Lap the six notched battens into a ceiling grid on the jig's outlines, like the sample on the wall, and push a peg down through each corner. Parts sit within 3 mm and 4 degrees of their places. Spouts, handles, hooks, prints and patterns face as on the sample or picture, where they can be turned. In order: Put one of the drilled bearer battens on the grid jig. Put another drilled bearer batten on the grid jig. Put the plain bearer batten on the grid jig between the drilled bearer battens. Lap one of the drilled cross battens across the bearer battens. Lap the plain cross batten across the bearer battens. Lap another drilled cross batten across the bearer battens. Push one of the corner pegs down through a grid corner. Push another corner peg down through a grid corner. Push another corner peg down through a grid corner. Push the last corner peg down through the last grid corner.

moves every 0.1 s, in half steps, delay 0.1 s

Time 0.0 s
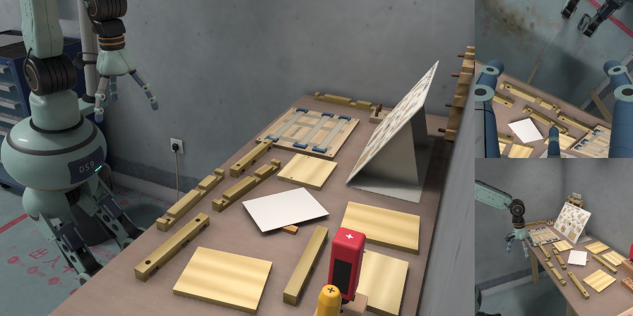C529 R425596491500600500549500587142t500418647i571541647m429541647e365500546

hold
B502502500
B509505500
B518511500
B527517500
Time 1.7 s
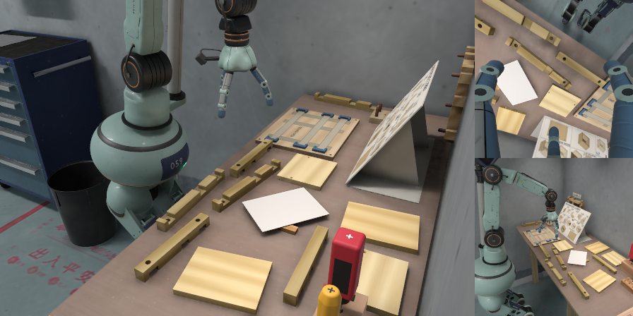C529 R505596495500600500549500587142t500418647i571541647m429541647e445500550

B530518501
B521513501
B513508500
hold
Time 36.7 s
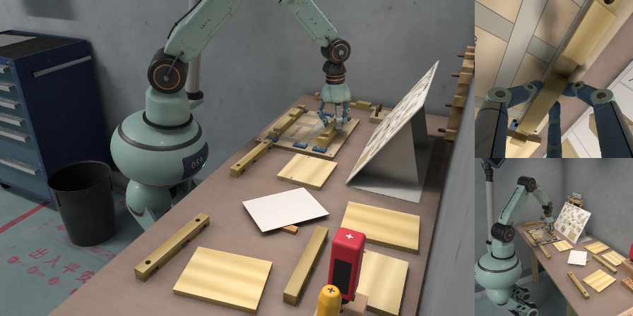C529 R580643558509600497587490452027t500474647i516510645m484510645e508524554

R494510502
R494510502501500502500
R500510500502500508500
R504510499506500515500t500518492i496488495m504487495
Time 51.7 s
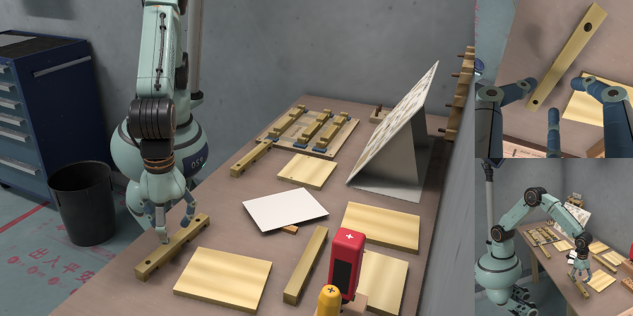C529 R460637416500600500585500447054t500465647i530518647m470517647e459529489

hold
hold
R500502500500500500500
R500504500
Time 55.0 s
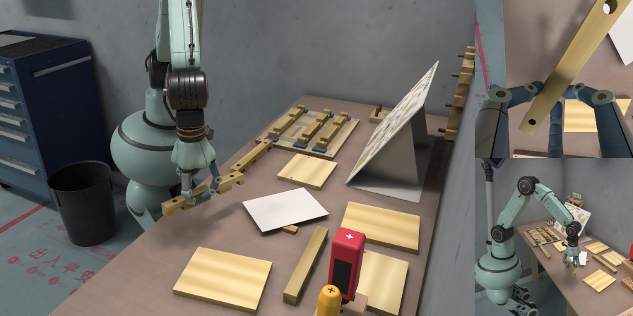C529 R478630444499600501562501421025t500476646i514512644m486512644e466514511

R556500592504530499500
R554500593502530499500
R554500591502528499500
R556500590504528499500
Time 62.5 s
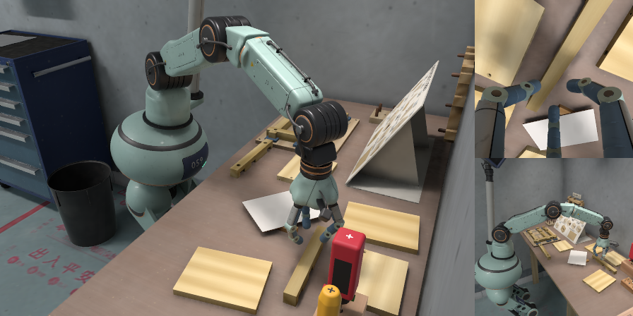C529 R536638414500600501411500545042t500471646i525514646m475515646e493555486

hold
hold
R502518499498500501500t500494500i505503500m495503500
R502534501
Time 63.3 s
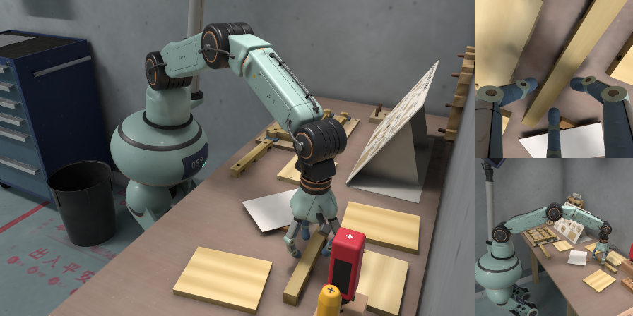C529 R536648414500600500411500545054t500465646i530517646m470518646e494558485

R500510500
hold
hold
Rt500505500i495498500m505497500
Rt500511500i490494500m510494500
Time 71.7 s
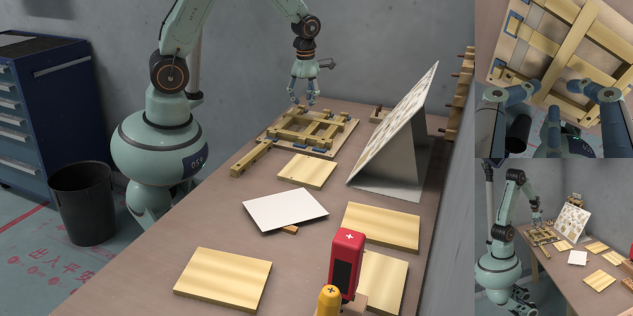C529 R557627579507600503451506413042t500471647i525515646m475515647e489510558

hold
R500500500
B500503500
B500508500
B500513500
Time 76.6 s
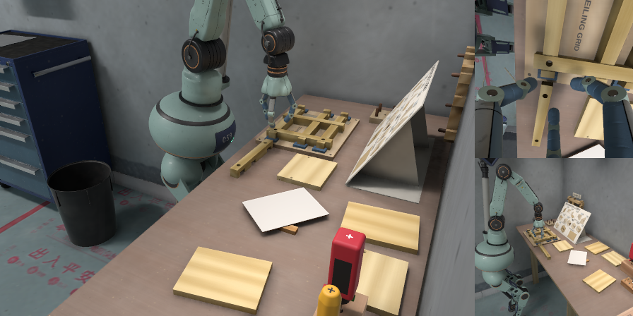C529 R526632544501600502569501428054t500465647i530518647m470518647e491503585

R454516430496468501500
R462518440496474501500
R473520458498482501500
R487520477498490501500
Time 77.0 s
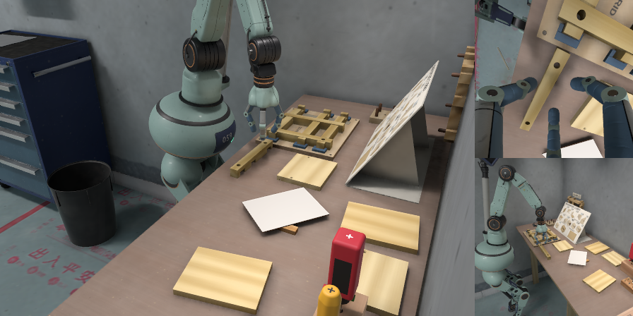C529 R516636530500600501583500445054t500465647i530518647m470518647e492506577

R495514489
R499504496498498501500
R500500500
hold
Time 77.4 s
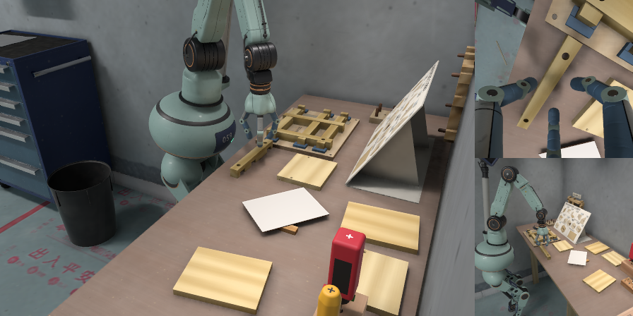C529 R515638528500600500585500448054t500465647i530518647m470518647e493506575

R500504500
R499520498
R498538499
R498544499
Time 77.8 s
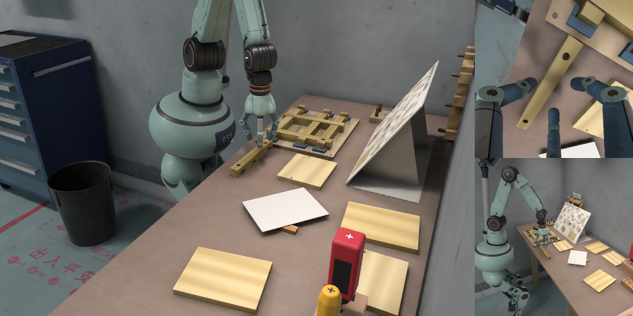C529 R515641528500600500585500448054t500465647i530518647m470518647e495508572

R498540499
R498530501
R500518500500498500500
hold
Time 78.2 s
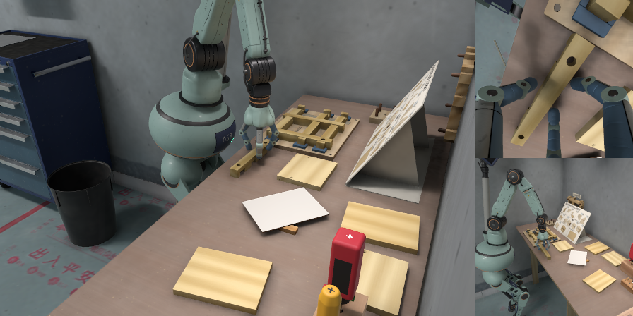C529 R514649527500600500585500448054t500465647i530518647m470518647e498511567

hold
hold
hold
Rt500513500i489494500m510494500
hold
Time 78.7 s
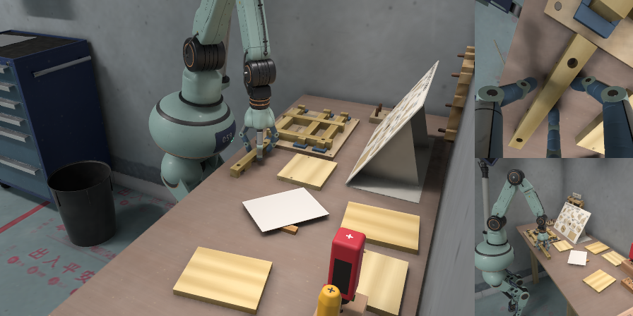C529 R514649527500600500586500448049t500468647i528517647m471516647e498511567

Rt500513500i489493500m511494500
Rt500502499i498498499m503498499
Rt500506497i493495496m507495497
Rt500512494i486491492m513491493
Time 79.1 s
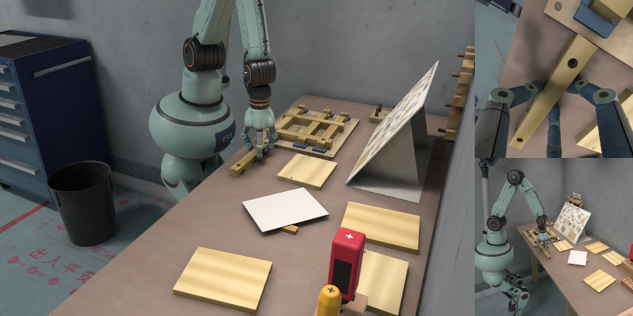C529 R514649527500600500586500448035t500475647i521513647m478513647e498511567

Rt500516493i483489491m516490491
Ri487489492m513490492
R500490500t500517493i488488494m510490495
R500472500t500516494i491488495m508490496
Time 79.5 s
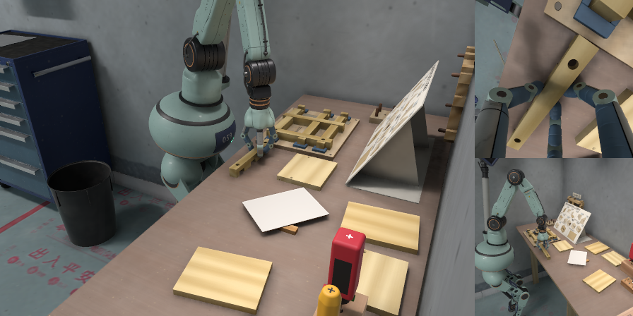C529 R514649527500600500586500448027t500476647i516513644m484512644e497511567

R504450505500498500500i491487495m507489496
R511430516501492502500
R524432531501480502500
R534448546501470502500t500517493i492487494m507489495
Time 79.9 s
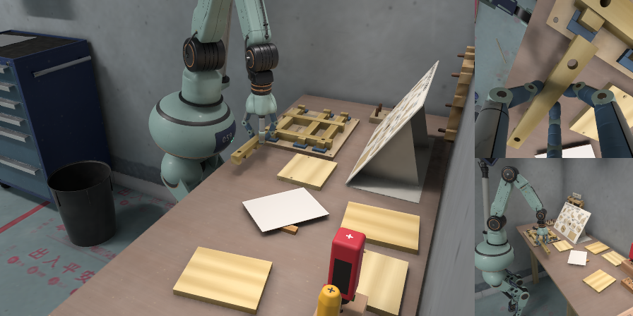C529 R517635531499600500589500455027t500475647i516512645m484511645e492505579

R542468557501466502500
R544482558501464502500i493486494
R544492558501462502500
R542496559500462500500t500517492m506489495
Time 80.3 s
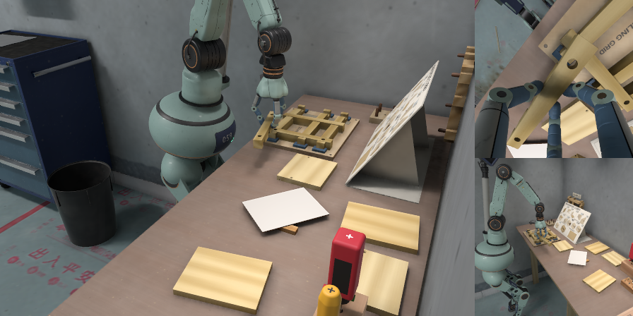C529 R527630544498600499598502481027t500475647i516512645m484511645e490503587

R542500559500464500500
R542500559500464500500t500518492i494486494m505489495
R544500558500464500500
R544500558501464502500m504489496
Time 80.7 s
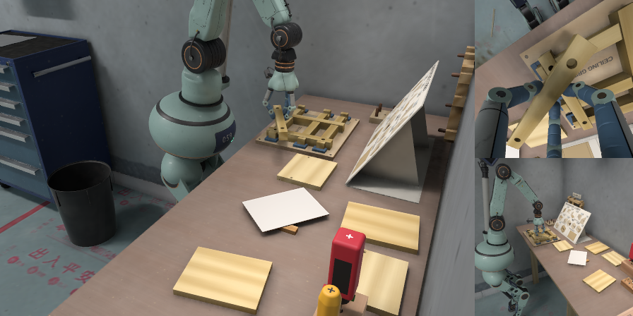C529 R536630557497600497600503509027t500475647i516511645m484511644e491502590

R542500559501464502500
R542500559500464500500i495486495m503489497
R542500559500462500500
R542500559500462500500
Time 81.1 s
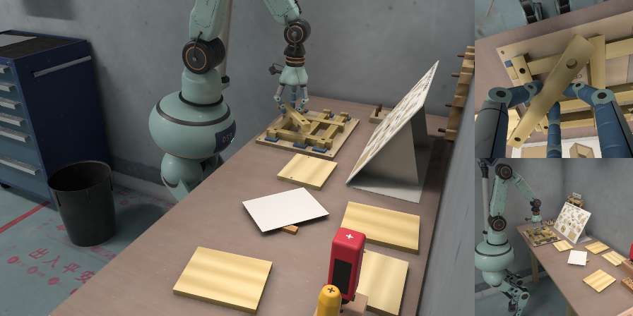C529 R546630570497600496593505537027t500475647i516511645m483511645e494503592

R544500558500464500500m503488496
R544500558500464500500
R542500559500464500500
R542502559500464500500
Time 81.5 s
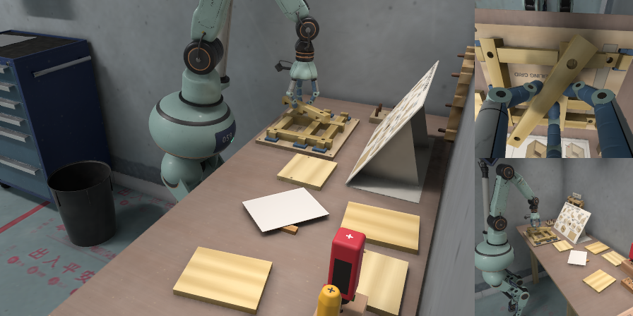C529 R555630583497600494579506561027t500475647i516511645m483510645e499504594

R542502559500464500500
R542504559500464500500
R541506555499464498500
R535510548499470498500
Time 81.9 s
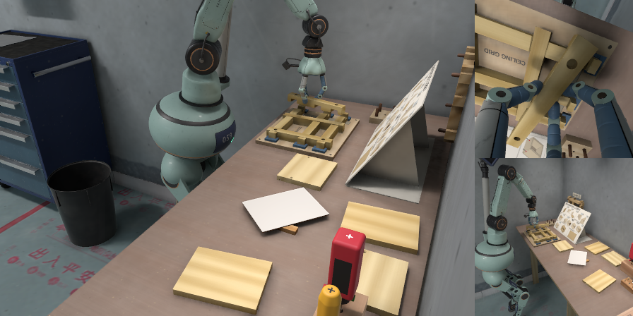C529 R565631595499600492559507580027t500475647i516511645m483510645e505507597

R525514536500478500500
R517518524500484500500
R510516514502492499500
hold
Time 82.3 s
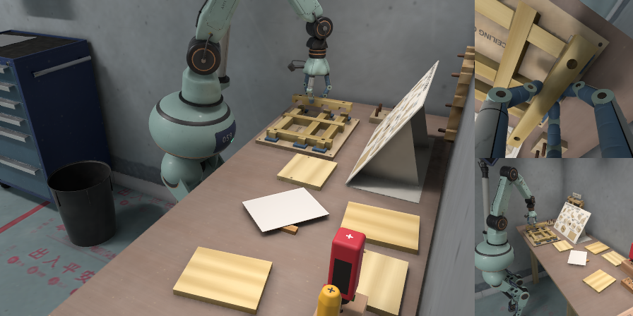C529 R569635601500600492549507587027t500475647i516511645m483510645e511509599

hold
hold
hold
R498506501500496500500t500519491i496486495
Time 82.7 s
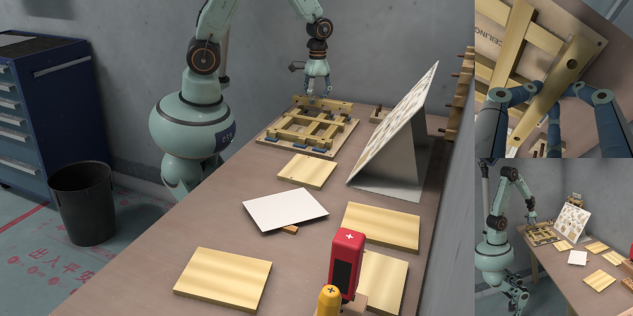C529 R569635601500600493549506587027t500475647i516511645m483510645e511509599

R498512499501494502500
R498514499
R500516500
R500518500
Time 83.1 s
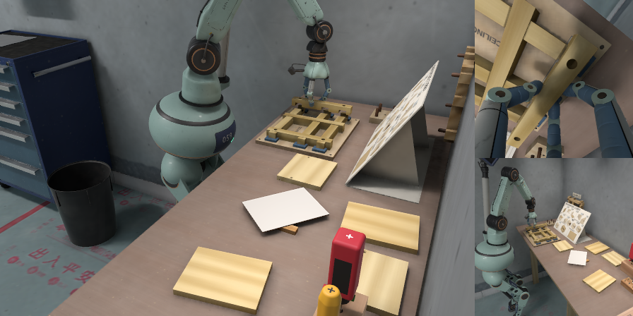C529 R569638601499600493546506588027t500474647i516511645m483510645e513510599

R500520500
R500520500
R500518500
R500520500
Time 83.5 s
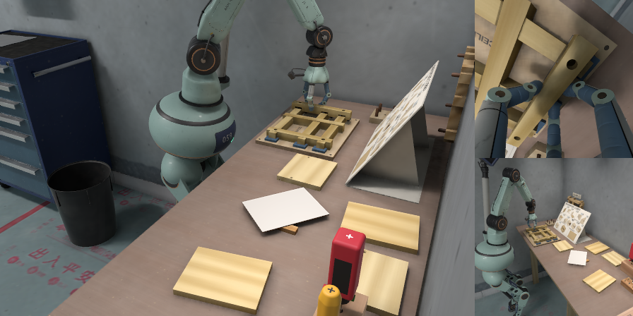C529 R569642601499600493546506588027t500474647i516511645m483510645e516512599

R500522500
R499518498
R498514499
R498510501
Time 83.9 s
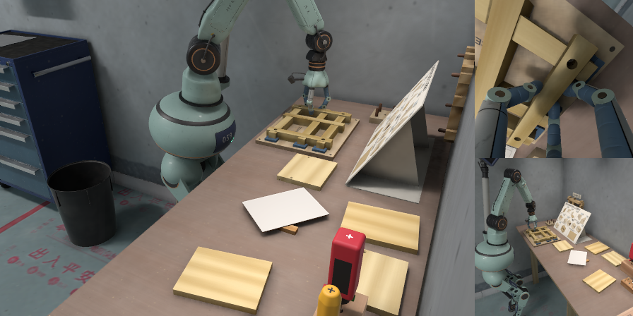C529 R569646601499600493546507588027t500474646i516511645m483510645e519513599

hold
hold
hold
R500504500500500500500t500510496i497495498m502495498
R502502499t500501500i501500500m500501500
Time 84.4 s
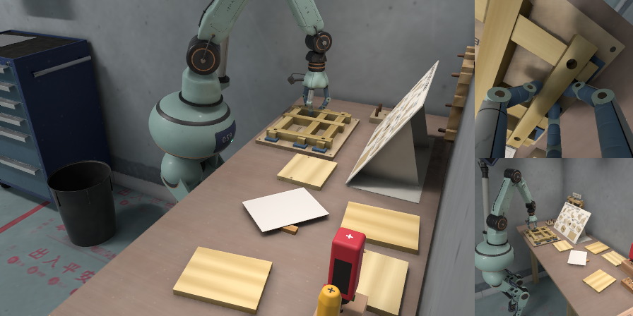C529 R569646601500600493546506588027t500474647i516511645m483510645e519513599

Rt500498500i502501500m498501500
R500498500500500500500t500496500i504502500m496502500
R500482500
R502464499
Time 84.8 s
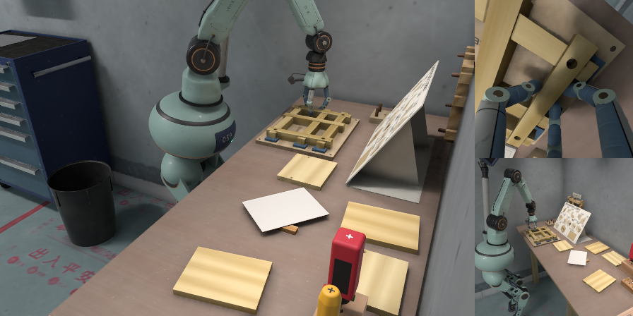C529 R569645601500600494546506589033t500471647i518513645m482512645e518513599

R518448499t500501500
R538444495502500499500t500501500i504501501m496501501
R564454490502502499500i504501501m496502501
R584468488502502499500i504501501m496502501
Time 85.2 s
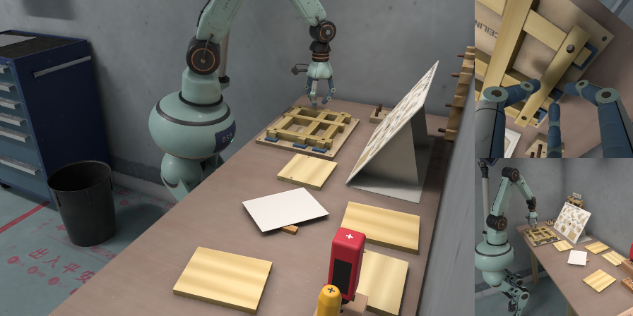C529 R575634600500600494546505588038t500471647i522514645m478513645e515511598

R594482487i503501501
R596490486504500499500
R596496485504502499500m499500501
R596500485502502499500
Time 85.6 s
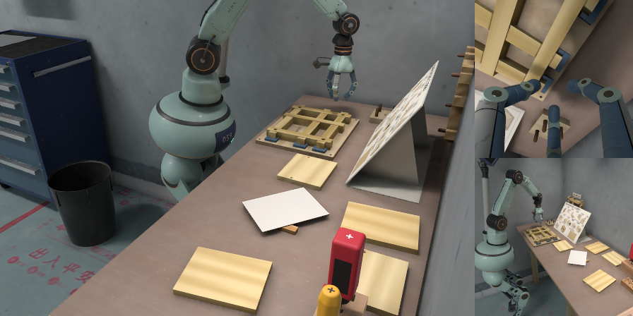C529 R595630597500600497547503588042t500471647i525515646m475515646e526519597

R598504486502502499500
R596508486504502499500
R585512485
R569514488501500498500
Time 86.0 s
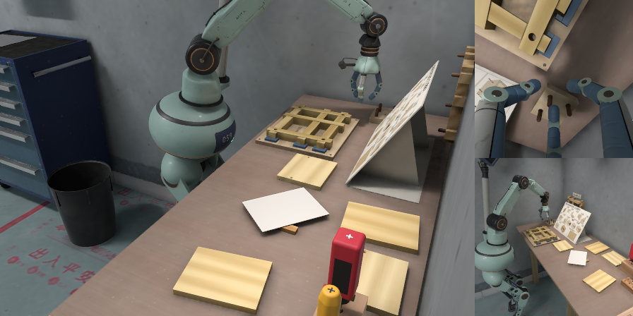C529 R616631594499600499548501587043t500470647i525515646m475515647e540533596

R546516495
R526516497
R512510497
hold
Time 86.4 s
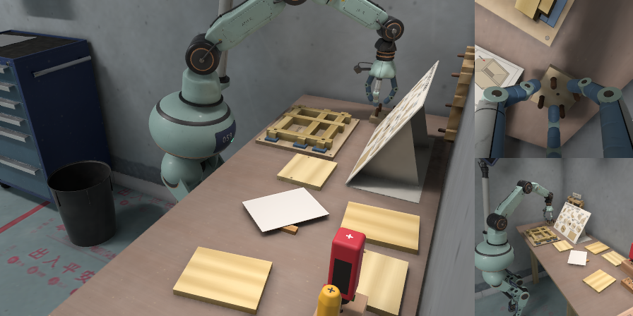C529 R625635593500600499548501588043t500470647i525515646m475515647e545539596

R500500500
hold
R498502501t500505500i496498500m505497500
R498510501502500499500
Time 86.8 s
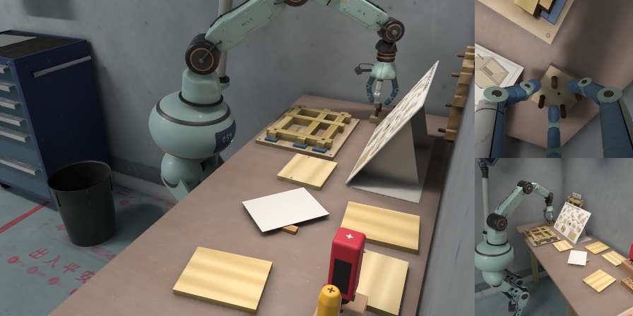C529 R625635593500600499548501588042t500471647i525515646m475514647e545539596

R501520502t500505500i496497500m505497500
R501526502t500502500i499499500m501499500
R500526500t500505498i495497498m506497497
R500520500t500502500i498499500m501499500
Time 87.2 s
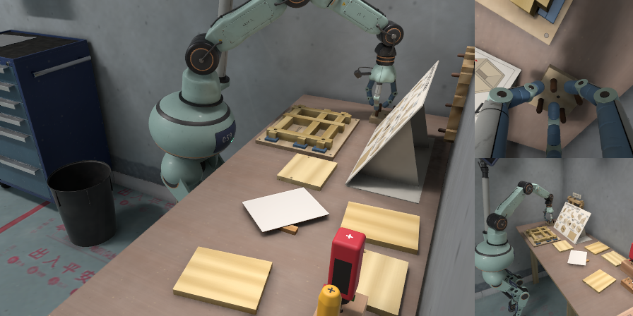C529 R625639593500600500548500588032t500476647i521512646m480512647e547541596

R500512500t500504499i495497498m506497498
Rt500507497i491495496m510494496
Rt500499501i501500501m498501501
Rm495503502
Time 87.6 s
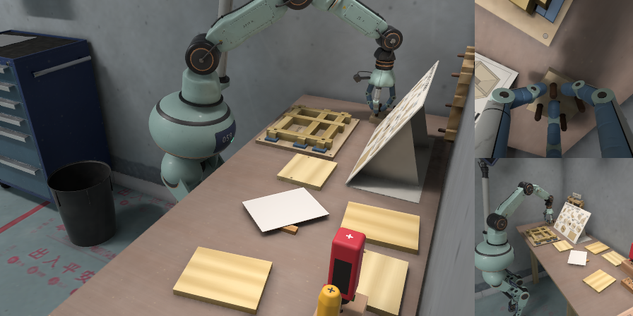C529 R625642593500600500548500588016t500483644i514508644m488507644e547542596

Ri505503503
Rt500504500i498499501m502499501
Rt500506500
Rt500506500i496498500m504498500
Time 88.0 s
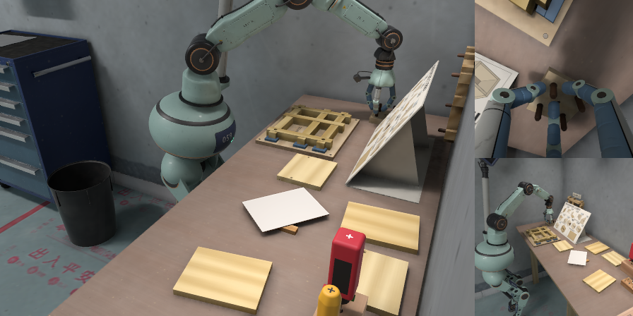C529 R625641593500600500548500588023t500481647i517510647m483510647e547542596

Rt500505500i495498500m505497500
Rt500505500i495498500
Rt500505500i495497500m504497500
Rt500505500i495497500m505497500
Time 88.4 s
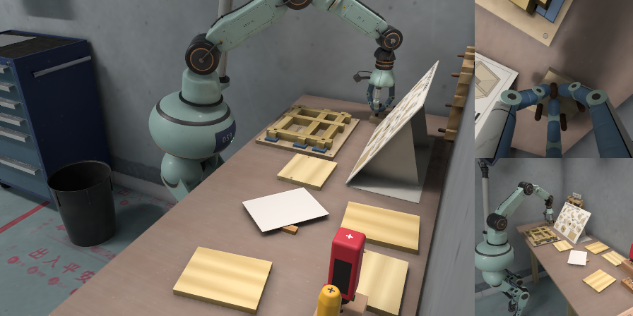C529 R625641593500600500548500588011t500488647i512507647m488507647e547542596

Rt500501500i495497500m501500500
Rt500504498i495497497m505497497
Rt500510494i489493492m512493492
Rt500512493i487492490m515491490
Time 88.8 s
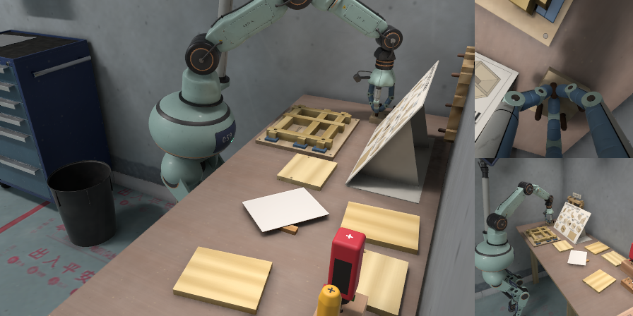C529 R625641593500600500548500588007t500489647i510506647m489506647e547542596

Ri488493492m514492492
hold
R500492500t500510495
R500482500
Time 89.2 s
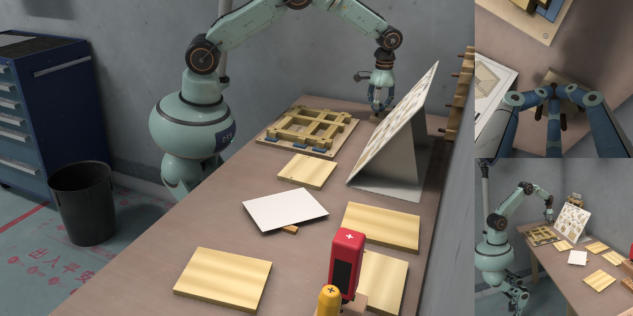C529 R625641593500600500548500588006t500490646i509506646m490506647e547541596

R500470500
R500462500
R496458499
R489458497
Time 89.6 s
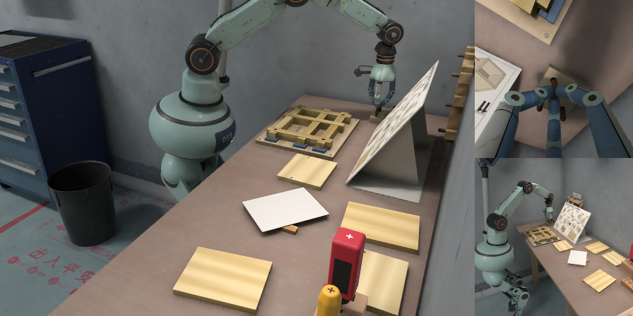C529 R625634593500600500548500588006t500490646i509506646m490506647e544538596

R460462491
R431468485
R409478481
R400492479t500512493i486492491m515490490
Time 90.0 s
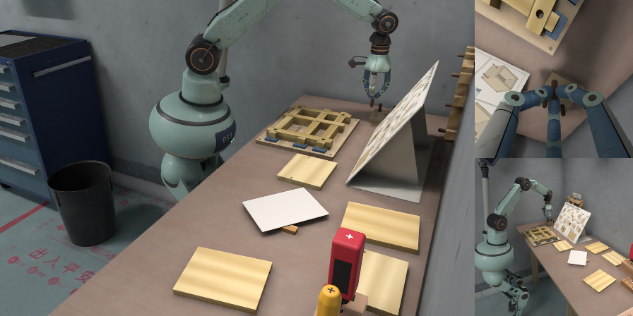C529 R614627591501600500548500588006t500490646i509506646m490506647e533525594

R405504480t500513493i484491490m517489489
R422512481t500515492i483490489m519488487
R449518488
R471518494t500512494i485492491m516489490
